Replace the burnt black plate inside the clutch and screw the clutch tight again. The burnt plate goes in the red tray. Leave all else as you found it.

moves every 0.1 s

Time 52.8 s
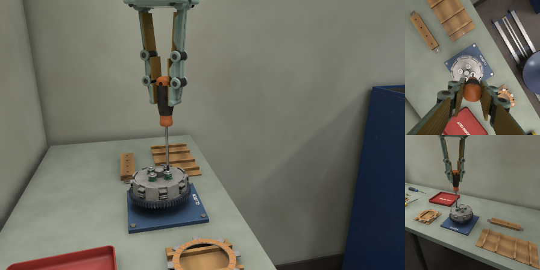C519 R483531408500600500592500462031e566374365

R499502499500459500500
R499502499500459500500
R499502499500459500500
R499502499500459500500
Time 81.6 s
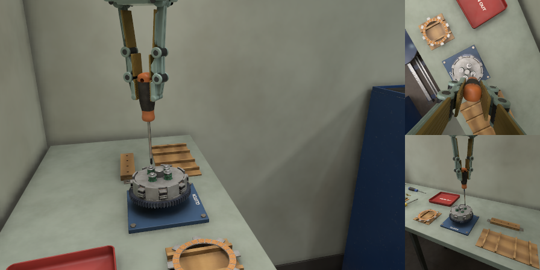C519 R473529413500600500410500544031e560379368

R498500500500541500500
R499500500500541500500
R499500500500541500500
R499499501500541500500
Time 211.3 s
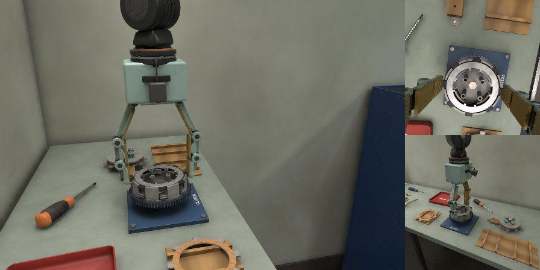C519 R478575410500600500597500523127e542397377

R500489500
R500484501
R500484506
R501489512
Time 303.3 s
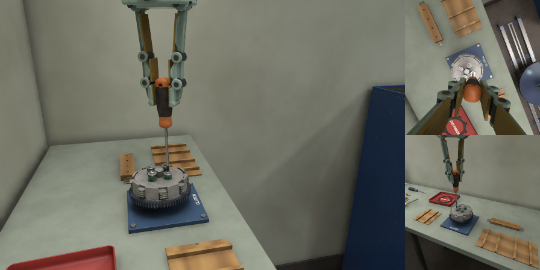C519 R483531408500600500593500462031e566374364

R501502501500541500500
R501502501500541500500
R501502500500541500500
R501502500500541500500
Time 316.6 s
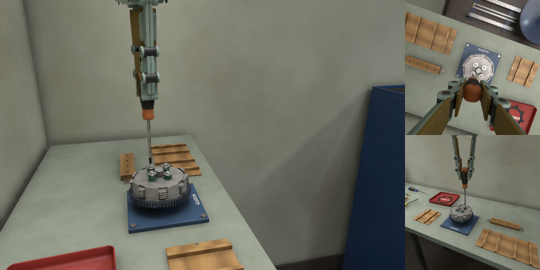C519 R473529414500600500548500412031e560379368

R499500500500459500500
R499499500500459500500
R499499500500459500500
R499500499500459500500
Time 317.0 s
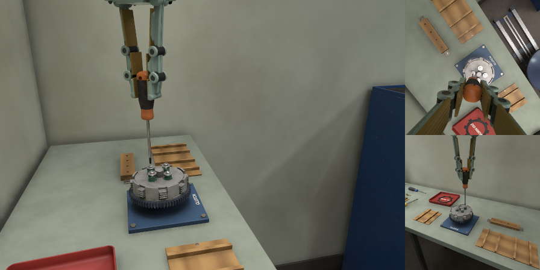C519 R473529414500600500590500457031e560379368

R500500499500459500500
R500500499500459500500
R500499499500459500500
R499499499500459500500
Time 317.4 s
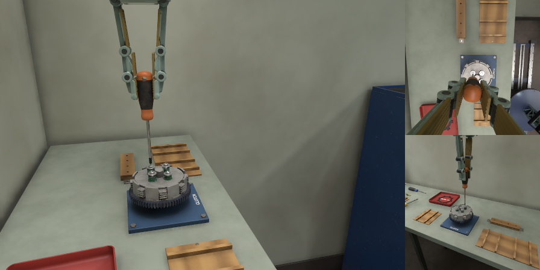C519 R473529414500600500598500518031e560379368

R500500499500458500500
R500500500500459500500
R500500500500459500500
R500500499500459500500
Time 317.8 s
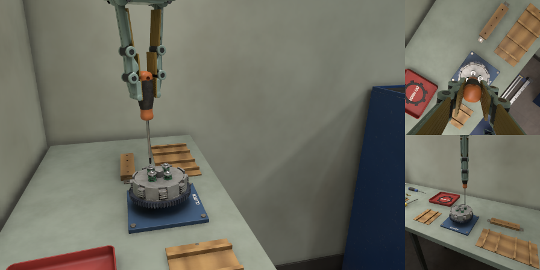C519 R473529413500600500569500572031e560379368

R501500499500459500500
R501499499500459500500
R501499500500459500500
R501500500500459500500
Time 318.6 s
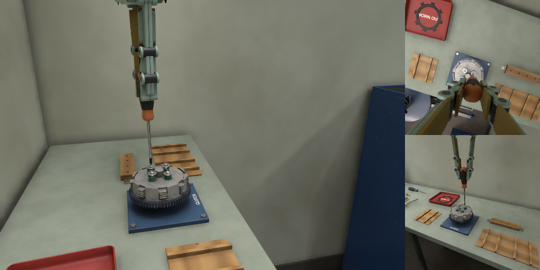C519 R473529413500600500453500588031e560379368

R501500501500459500500
R501500501500459500500
R500500500500459500500
R500500500500460500500
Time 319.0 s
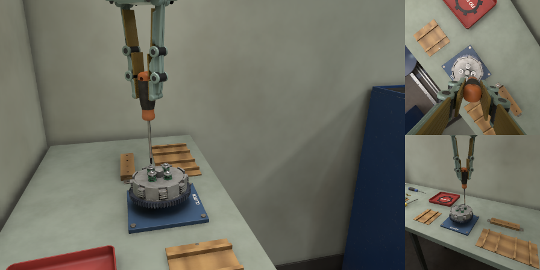C519 R474529413500600500410500544031e560379368

R501502500500472500500
R501504501500486500500
R500505500500495500500
R500504500500498500500
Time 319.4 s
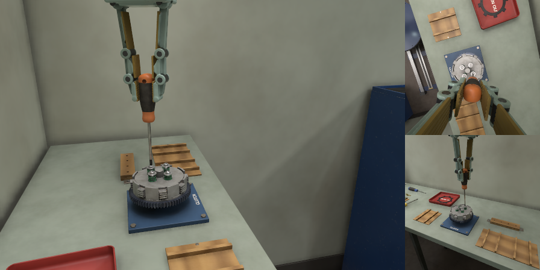C519 R474530413500600500402500518031e560379368

hold
R500502500
R500502500
hold
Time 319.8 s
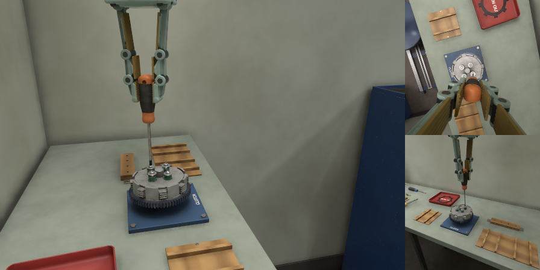C519 R474531413500600500401500517031e560379368

R501502500500502500500
R500502500500516500500
R499502499500532499500
R499502499500539499500
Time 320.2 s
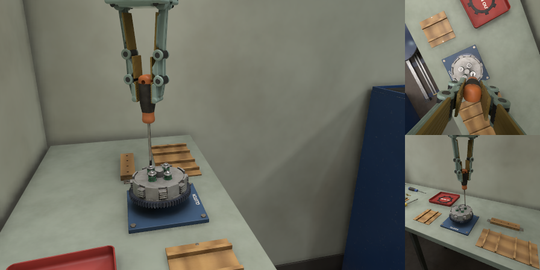C519 R473531413500600500408500539031e560379368

R500502499500541500500
R500502500499541500500
R499502500499541500500
R499502500499541499500
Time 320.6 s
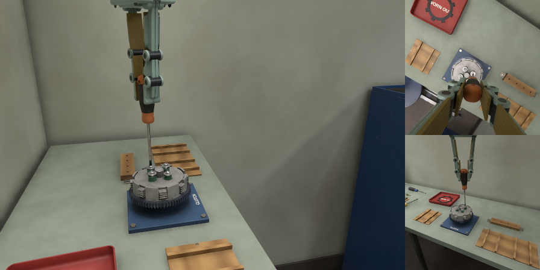C519 R473531413500600500440500580031e560379368

R500502499500541500500
R500502500500541500500
R499502500499541500500
R499502501499541500500
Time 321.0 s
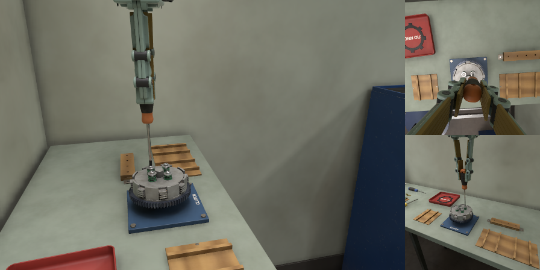C519 R473531413500600501505499600031e560379368

R500502501499541500500
R500502500499541500500
R500502500499541500500
R499502500500541500500
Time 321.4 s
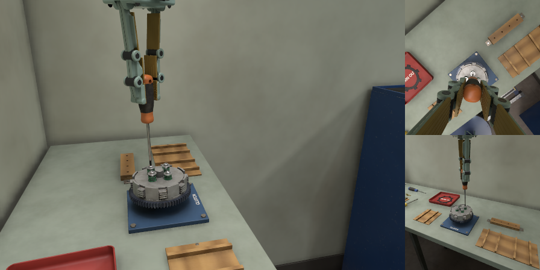C519 R473531413500600500561500579031e560380368

R500502500500541500500
R500502501499541500500
R500502501499541500500
R500502501499541500500
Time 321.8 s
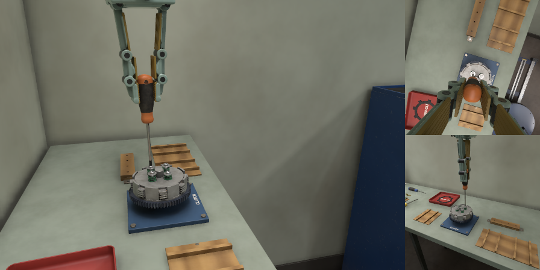C519 R473531414500600500595500530031e559380368

R500502500500541500500
R501502500500541501500
R501502501500541501500
R500502501499541500500
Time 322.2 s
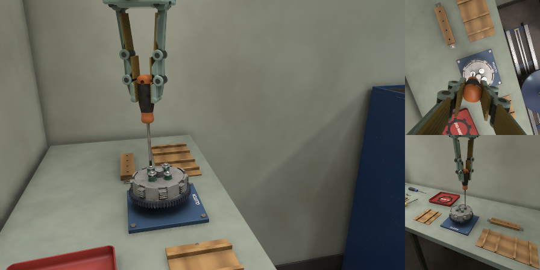C519 R473531414500600501595500470031e560380368

R500502501499541500500
R501502500500541500500
R501502500500541501500
R501502500500541500500
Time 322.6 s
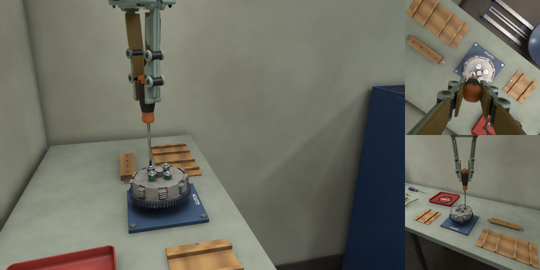C519 R473531414500600500561500421031e560380369

R500502500500541500500
R501502500500541500500
R501502500500541500500
R501502500500541500500
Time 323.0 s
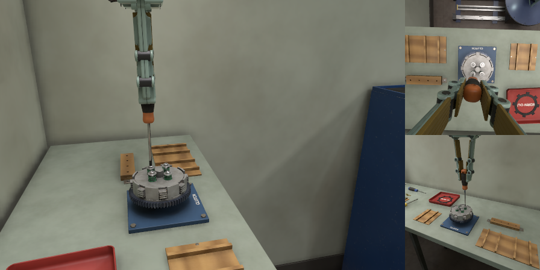C519 R473531414500600500505500400031e560380369

R501500499500532500500
R500496500500513500500
R500494500500492500500
R499495500500474500500
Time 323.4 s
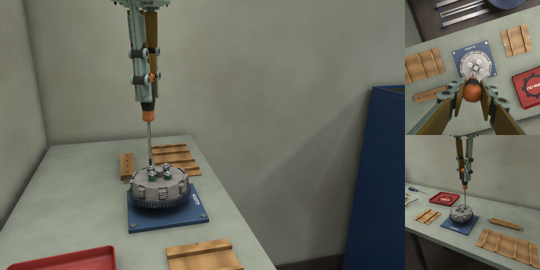C519 R474529414500600500484500401031e561379368

R499499500500463500500
R499500500500459500500
R499500500500459500500
R499499500500459500500
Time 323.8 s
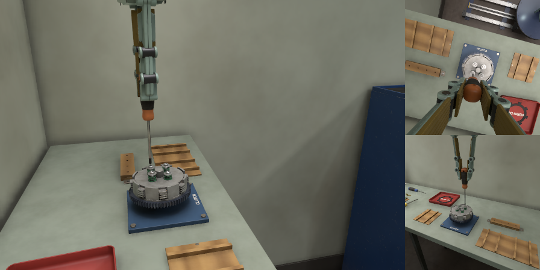C519 R473529414500600500541500409031e560379368

R499500500500459500500
R499500500500459500500
R499500500501459500500
R499499500501459500500
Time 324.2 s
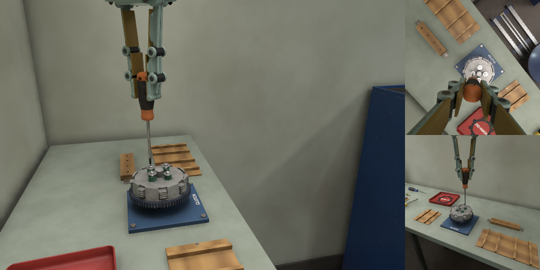C519 R473529414500600500587500450031e560379368

R499499499500459500500
R500500499500459500500
R500500500500459500500
R500499500500459500500
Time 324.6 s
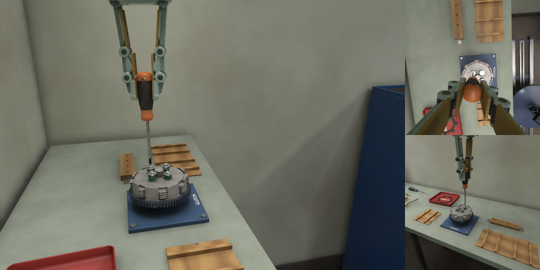C519 R473529414500600500599500510031e560379368

R500500499500459500500
R500500499500459500500
R500500499500459500500
R500500499500459500500
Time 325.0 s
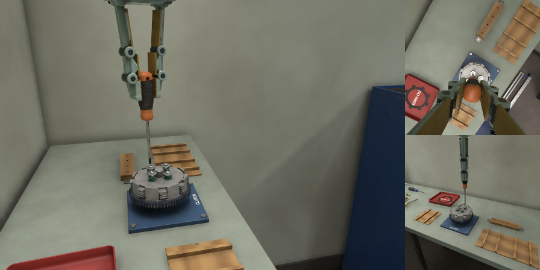C519 R473529413500600500575500566031e560379368

R500500499500458500500
R501499499500458500500
R501499500500459500500
R501500500500459500500
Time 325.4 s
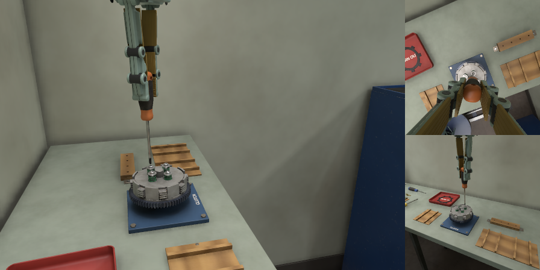C519 R473529413500600500521500598031e560379368

R501501500500459500500
R501500499501459500500
R501499500501459500500
R501499500500459500500
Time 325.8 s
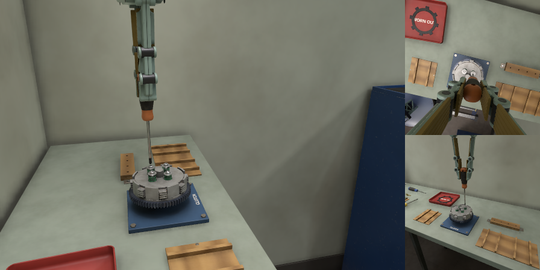C519 R473529413500600500460500592031e561379368

R501500500500459500500
R501500500500459500500
R501500500500459500500
R501500501500459500500
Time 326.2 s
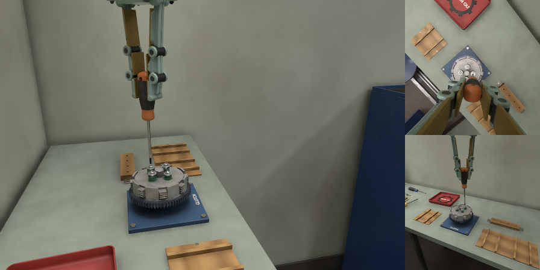C519 R474529413500600500414500551031e561379368

R501501501500465500500
R500503500500478500500
R500505500500491500500
R500505500
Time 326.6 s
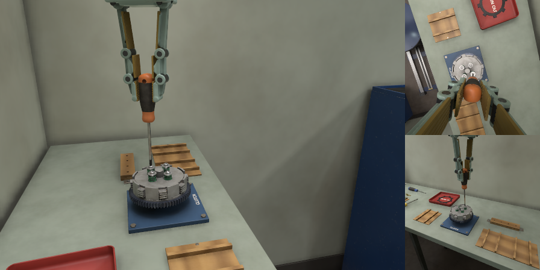C519 R474530413500600500402500518031e560379368

R500503500500499500500
R500502500
R500502500500500499500
hold
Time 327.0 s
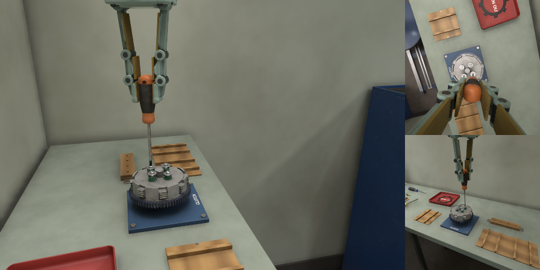C519 R474531413500600500401500517031e560379368

hold
R500502500500517499500
R499502499500534499500
R499502499500541499500
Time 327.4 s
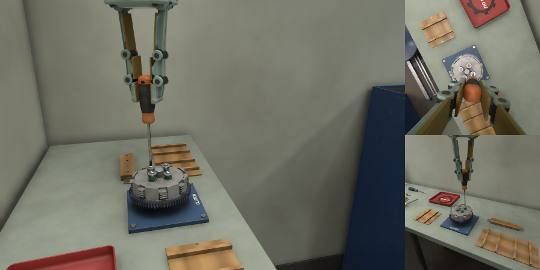C519 R473531413500600500408500540031e560379368

R500502499500541500500
R500502500499541500500
R500502500499541500500
R499502500499541499500
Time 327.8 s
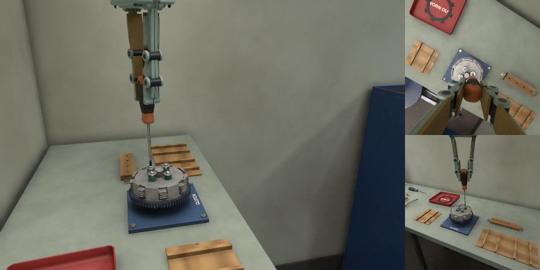C519 R473531413500600500448500585031e560379368

R500502500500541500500
R500502500499541500500
R500502500499541500500
R499502500499542499500
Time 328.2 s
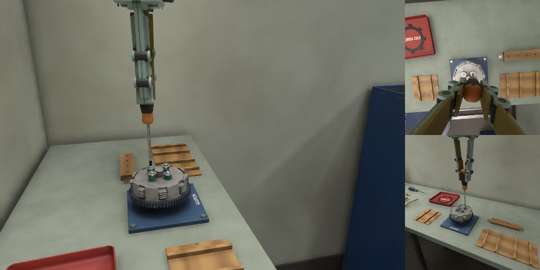C519 R473531413499600500506500600031e560379368

R499502500499541499500
R500502500499541500500
R500502500499541500500
R500502500499541500500
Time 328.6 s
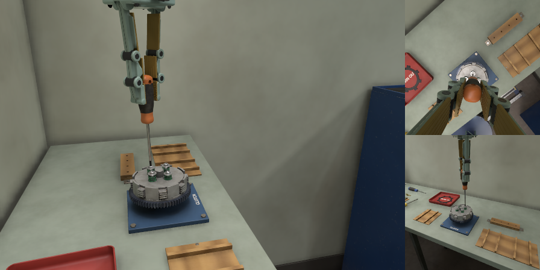C519 R473531413500600500562500578031e559380368

R500502500499541500500
R500502501499541500500
R500502501499541500500
R500502501499542500500
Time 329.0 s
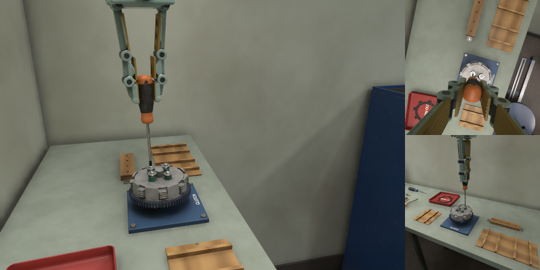C519 R472531414500600500596500529031e559380368

R501502500500541500500
R500502500500541500500
R500502500500541500500
R501502501499541500500
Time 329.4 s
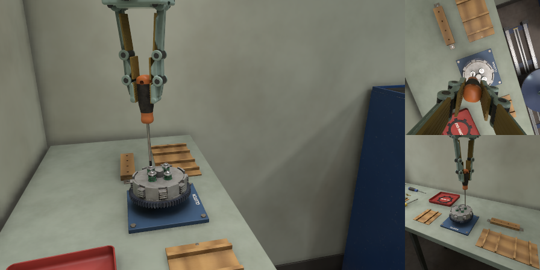C519 R473531414500600501595500469031e559380368

R501502501499541501500
R501502500500541500500
R501502500500541500500
R501502500500541500500
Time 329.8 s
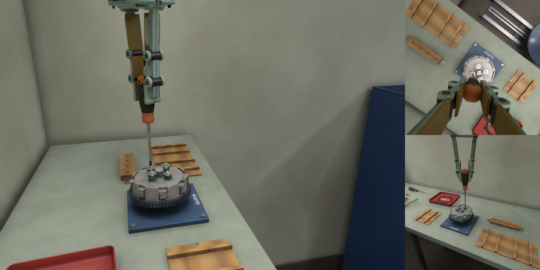C519 R473531414500600500560500420031e559380369

R501502500500541500500
R501502500500542500500
R501502500500541500500
R501502500500541500500
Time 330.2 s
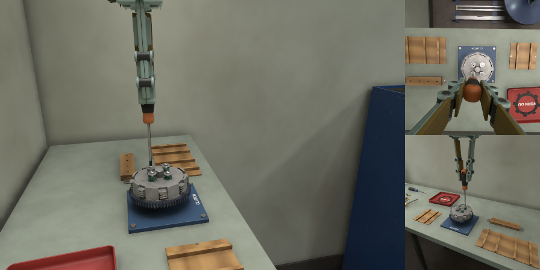C519 R474531414500600500503500400031e560380369

R500500500500531500500
R500496500500512500500
R500494500500490500500
R500495500500472500500
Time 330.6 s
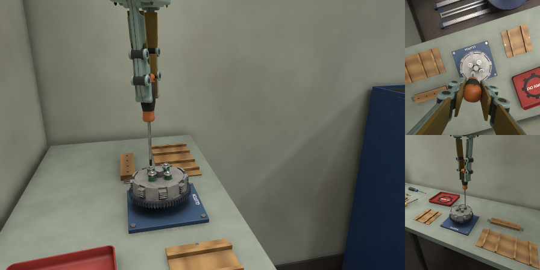C519 R474529414500600500484500401031e560379368

R499499500500462500500
R499500500500459500500
R499499500500459500500
R499500500500459500500
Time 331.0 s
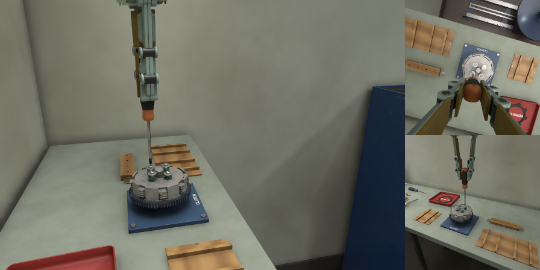C519 R473529414500600500543500410031e560379368

R499500500500459500500
R499500500500459500500
R499499500500459500500
R499499500500459500500
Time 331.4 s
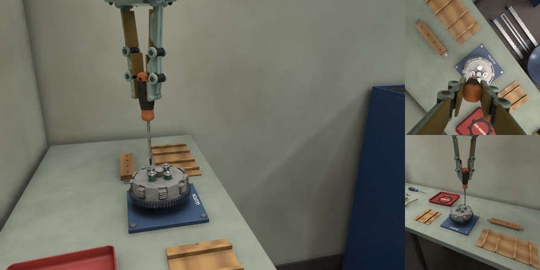C519 R473529414500600500588500452031e560379368

R499500499500459500500
R499500499500459500500
R500500499500459500500
R500500499500459501500
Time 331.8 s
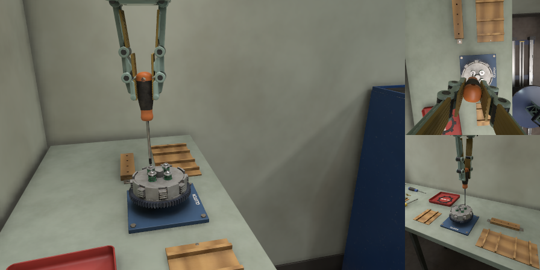C519 R473529414500600500599500512031e560380368

R500500499500459501500
R500499499500459500500
R500500499500459499500
R501500500500458499500
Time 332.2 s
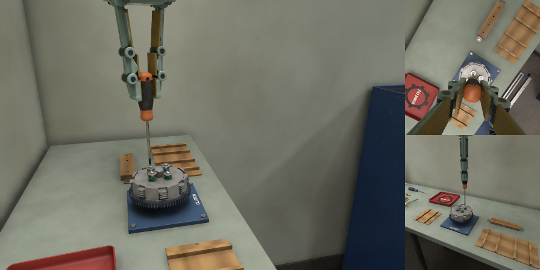C519 R473529413500600500579500562031e560379368

R501500500500458500500
R501499499500459501500
R500499499500459501500
R501500500500459500500
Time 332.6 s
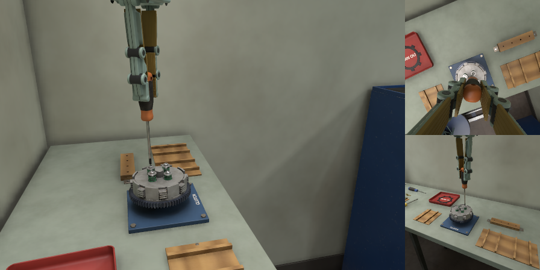C519 R473529413500600500520500598031e560379368

R501501500500459499500
R501500500500459500500
R501499500500459500500
R501499500501459500500
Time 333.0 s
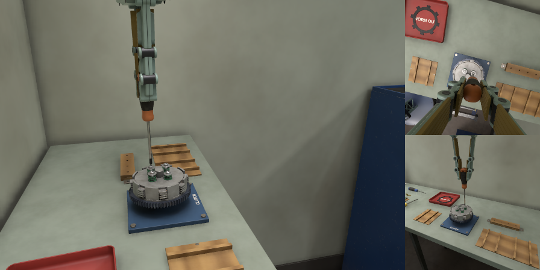C519 R473529413500600500459500591031e560379368

R500500500500459500500
R501500500500459500500
R501500500500459500500
R501500500500459500500
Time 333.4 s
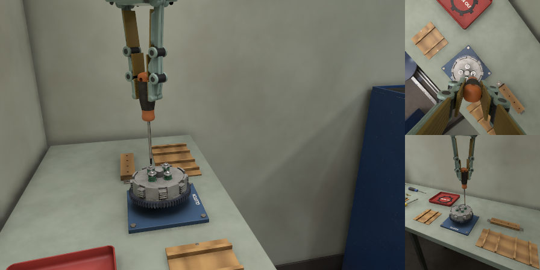C519 R474529413500600500413500550031e560379368

R501501501500466500500
R500504501500480500500
R500505500500492500500
R500504500
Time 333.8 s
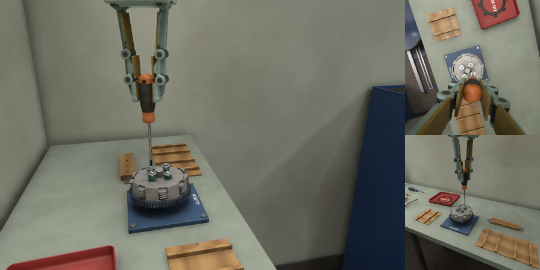C519 R474531413500600500402500518031e560379368

R501502499
R500502500500500500500
R500502500
hold
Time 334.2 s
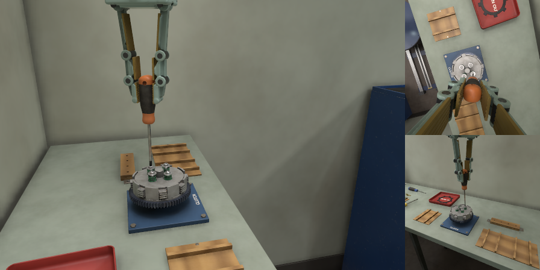C519 R474531413500600500402500517031e560379368

hold
R500502500500517500500
R499502499500534499500
R499502499500540499500
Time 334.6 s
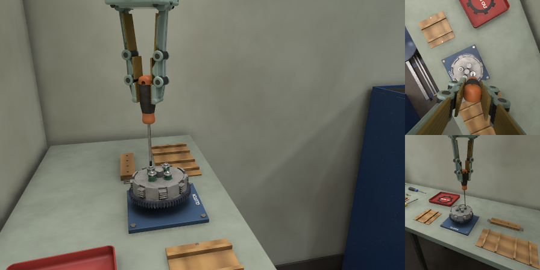C519 R474531413500600500409499541031e560379368

R499502499499540500500
R500502500499541500500
R499502500499541500500
R499502500499541499500
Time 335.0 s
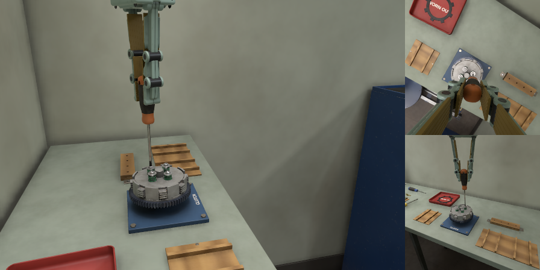C519 R473531413500600500448500585031e560379368

R499502500499541500500
R500502500499541500500
R500502500500541500500
R499502500500542500500
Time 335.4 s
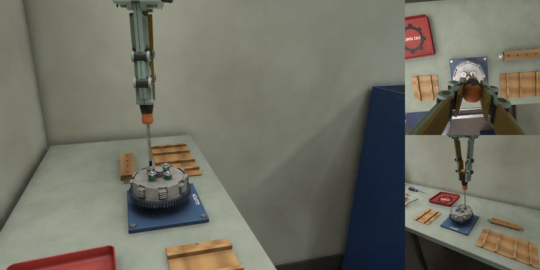C519 R473531413500600500506500600031e560379368

R499502500499541500500
R499502501499541500500
R500502500499541500500
R500502500500541500500
